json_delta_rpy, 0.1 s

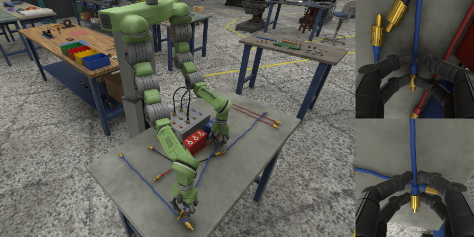R 536 -551 58, 1 -2 -100, 100 5 1, 3, tips 19 -9 146, 18 10 147, -18 13 145, -18 -13 145. L 498 -91 23, 0 1 -100, -100 -5 -1, 6, tips 18 13 145, 18 -10 144, -18 -13 144, -18 6 139. Base. Camera 749 -947 852, -41 68 -60, 86 51 -1

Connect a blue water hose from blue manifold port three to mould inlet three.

{"right": {"grip": 0.00}, "left": {"position": {"x": 0.1, "y": -0.1, "z": -0.5}, "grip": 0.16, "middle": {"middle_x": 0.0, "middle_y": -1.7, "middle_z": 1.0}, "ring": {"ring_x": 0.0, "ring_y": 2.8, "ring_z": 1.0}}}
